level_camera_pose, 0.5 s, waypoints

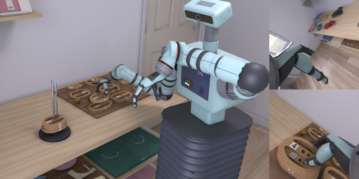R -148 824 1665, -18 97 -19, -74 0 68, 47, tips 12 9 105, 17 70 106, 3 68 105. L 74 512 1000, 0 100 0, 86 0 51, 81, tips 13 10 103, 18 -89 104, 3 -90 105. Base. Camera 1668, 3 42 90, 100 -6 0
R463706666482597481426500568047t500500500i500500500m500500500 L519628500500600500586500551081t500500500i500500500m500500500 B500500500

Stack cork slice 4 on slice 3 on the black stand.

R452682651482597481426500568033t501521497i500487499m500494499 L518628500500600500586500551081
